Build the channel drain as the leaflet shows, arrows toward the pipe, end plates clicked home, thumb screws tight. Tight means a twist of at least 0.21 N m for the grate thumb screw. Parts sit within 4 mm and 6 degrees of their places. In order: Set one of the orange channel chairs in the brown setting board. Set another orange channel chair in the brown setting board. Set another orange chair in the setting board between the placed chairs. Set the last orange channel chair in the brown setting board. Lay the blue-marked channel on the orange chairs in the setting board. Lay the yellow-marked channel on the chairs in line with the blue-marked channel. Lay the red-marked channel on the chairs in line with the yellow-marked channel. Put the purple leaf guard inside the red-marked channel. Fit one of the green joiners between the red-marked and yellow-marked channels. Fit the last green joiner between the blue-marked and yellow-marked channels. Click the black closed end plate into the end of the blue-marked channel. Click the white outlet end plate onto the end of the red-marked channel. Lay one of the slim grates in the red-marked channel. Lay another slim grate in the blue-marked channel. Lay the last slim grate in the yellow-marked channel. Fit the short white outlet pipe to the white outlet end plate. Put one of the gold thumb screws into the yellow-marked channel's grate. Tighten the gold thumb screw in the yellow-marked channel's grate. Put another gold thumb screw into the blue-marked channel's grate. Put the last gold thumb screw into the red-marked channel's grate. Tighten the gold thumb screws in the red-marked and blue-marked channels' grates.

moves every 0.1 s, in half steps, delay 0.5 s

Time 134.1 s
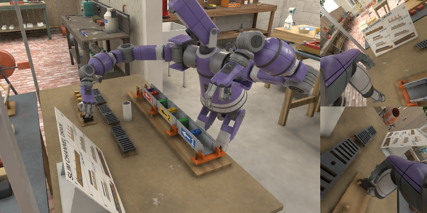C529 R402673542475596488544500410018t515530624i524563625m506563625r490540566e447616623 L550606449500600500580500560078t515500624i524407625m506407625r490460566e631597478

R500500500t500503500i500498500m500498500
Rt500505500i500496500m500496500
Rt500505500i500496500
Rt500505500i500495500m500496500
Rt500505500i500495500m500496500
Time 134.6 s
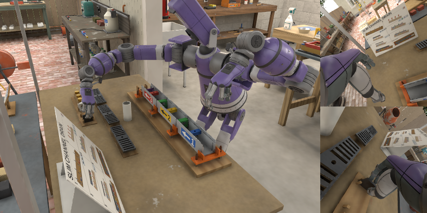C529 R403674542475596488544500410018t515530624i524563625m506563625r490540566e447615623 L550606449500600500580500560078t515500624i524407625m506407625r490460566e631597478

Rt500504500i500495500m500496500
Rt500505500i500495500m500496500
Rt500501500i500499500m501500500
Rt501509496i499496498m500497498r500500499
